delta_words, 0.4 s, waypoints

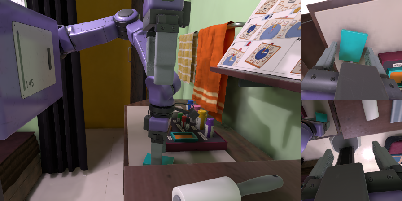R 14 35 337, 0 100 0, 14 0 -99, 94. L 35 290 497, 0 100 0, 22 0 98, 68. Base. Camera 333, 1 25 97, 100 -4 0

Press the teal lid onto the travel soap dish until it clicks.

R right 0 L right 1 down 12 B500500500
